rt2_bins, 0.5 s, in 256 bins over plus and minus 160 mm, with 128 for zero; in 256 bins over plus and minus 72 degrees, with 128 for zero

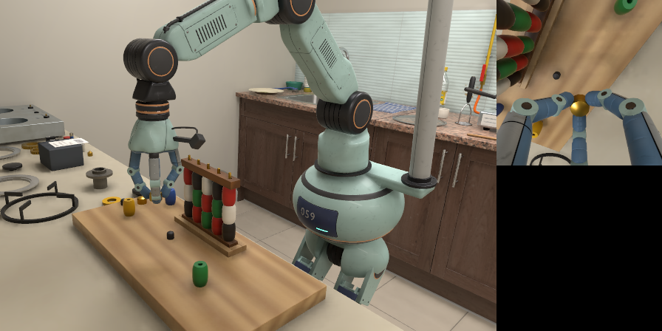R 565 -12 155, 0 0 -100, 100 0 0, 19, tips 0 -16 146, 16 8 146, -16 9 146. Base. Camera 908 625 450, -64 -70 -31, -74 67 4

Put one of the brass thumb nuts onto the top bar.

0 57 91 180 128 128 128 248 128 129 128 126 127 127 130 127 126 128 128 128
